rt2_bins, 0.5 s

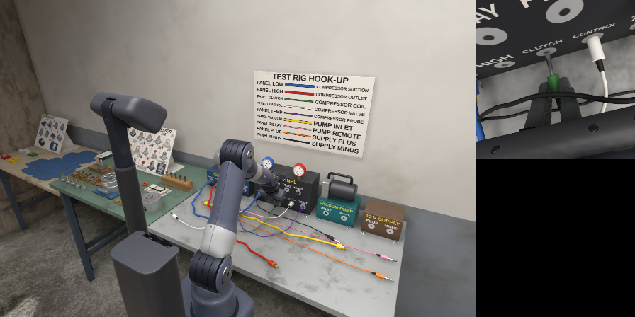R 628 33 868, 50 0 -87, 0 -100 0, 13. Base. Camera -466 -441 1643, 77 49 -41, 52 -85 -3

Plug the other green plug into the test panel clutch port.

0 137 128 129 128 128 128 254 128 128 128
